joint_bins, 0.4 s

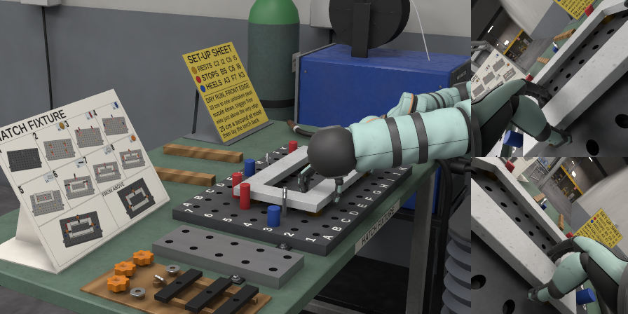R joints 57 49 -60 127 57 -110 115, 469 -118 38, 16 -1 -99, 99 1 16, 64, tips 13 1 104, 18 78 105, 4 77 105. L joints 74 53 -79 127 58 -102 128, 467 107 37, 17 -1 -99, -99 0 -17, 65, tips 13 -1 104, 18 -78 106, 3 -78 106. Torso joints 251. Base. Camera -138 1495 623, 49 -81 -32, -86 -51 0

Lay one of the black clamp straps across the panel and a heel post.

139 132 139 135 154 113 133 202 128 128 128 128 128 128 128 128 128 140 134 135 134 148 122 128 203 128 128 128 128 128 128 128 128 128 128 128 128 128
